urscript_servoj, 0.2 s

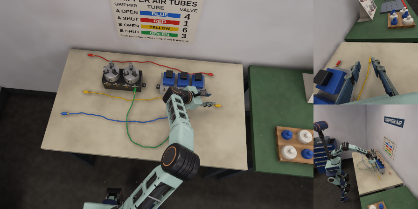R joints 46 51 43 91 79 -59 113, 642 -356 113, 32 -70 -65, -91 -41 -1, 41. Torso joints 355. Base. Camera 141 -130 1186, 38 3 -92, 11 -99 1
servoj([0.7971, 0.8958, 0.7477, 1.5815, 1.3788, -1.0243, 1.9656])
rq_move(180)
set_torso([0.355])
set_base([0.000, 0.000, 0.0000])

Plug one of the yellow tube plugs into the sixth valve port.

servoj([0.7656, 0.9697, 0.7497, 1.4115, 1.5205, -1.1025, 1.8749])
rq_move(189)
